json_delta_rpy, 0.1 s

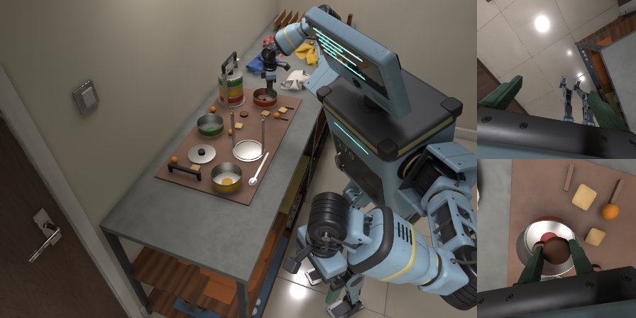R 55 -720 102, 0 1 -100, 34 94 1, 42. L 498 340 358, 0 0 -100, 0 -100 0, 110. Base. Camera 779 627 1077, -27 -67 -69, -92 40 -4

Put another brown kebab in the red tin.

{"right": {"position": {"x": -4.8, "y": -4.1, "z": -3.5}, "rotation": {"roll": -0.1, "pitch": 0.2, "yaw": -1.2}, "grip": 0.37}}
